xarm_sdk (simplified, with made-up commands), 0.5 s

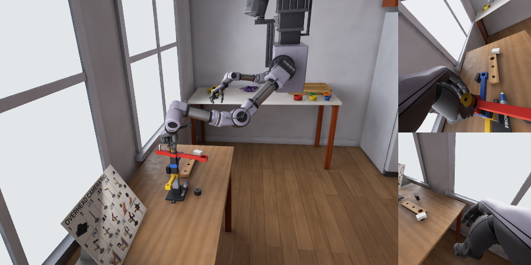R 460 -352 299, -8 46 -88, 99 17 0, 48, tips 15 16 124, 23 78 126, 5 79 125, -11 40 66, -27 38 59. L 585 464 283, 0 1 -100, -57 82 1, 26, tips 16 -25 124, 22 -67 126, 5 -66 125, -12 -43 56, -28 -40 51. Base. Camera 178 1701 897, 19 -90 -38, -98 -19 -5
right.set_servo_cartesian([460.4, -352.1, 298.9, -179.9, -28.0, 99.7])
right.set_gripper_position(423)
right.move_thumb(15.0, 15.6, 124.4)
right.move_index(23.3, 78.1, 125.7)
right.move_middle(5.0, 78.6, 125.2)
right.move_ring(-11.3, 40.2, 66.2)
right.move_little(-27.0, 37.5, 59.4)
left.set_servo_cartesian([585.4, 463.7, 283.0, 179.7, 0.3, -145.0])
left.set_gripper_position(233)
left.move_thumb(15.6, -25.0, 124.3)
left.move_index(22.3, -67.2, 125.6)
left.move_middle(5.0, -65.5, 125.2)
left.move_ring(-11.8, -43.4, 55.5)
left.move_little(-27.8, -40.2, 50.7)
base.move(0.0, 0.0, 0.0)

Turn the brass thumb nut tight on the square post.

right.set_servo_cartesian([459.4, -352.3, 298.6, -179.9, -28.0, 99.7])
right.set_gripper_position(424)
right.move_thumb(15.1, 15.5, 124.4)
right.move_index(23.8, 78.1, 125.7)
right.move_ring(-11.4, 40.3, 65.6)
right.move_little(-27.4, 37.9, 59.0)
left.set_servo_cartesian([584.8, 463.2, 282.5, 179.7, 0.1, -89.1])
left.set_gripper_position(339)
left.move_thumb(15.2, -19.9, 124.1)
left.move_index(23.4, -73.1, 125.6)
left.move_middle(5.0, -73.0, 125.1)
left.move_ring(-11.8, -41.8, 60.6)
left.move_little(-27.8, -39.2, 54.7)
base.move(-0.2, -0.2, 0.0)
